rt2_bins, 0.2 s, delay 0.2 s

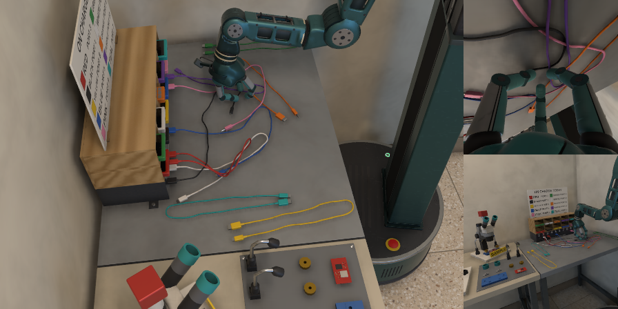R 430 51 22, -23 -20 -95, -72 -62 31, 23, tips 0 -18 152, 18 10 153, -18 10 152. Base. Camera 245 1081 1058, 13 -61 -78, -99 -14 -6

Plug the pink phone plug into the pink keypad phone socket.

0 128 128 136 128 128 128 210 128 127 128 128 128 128 128 128 128 128 128 128
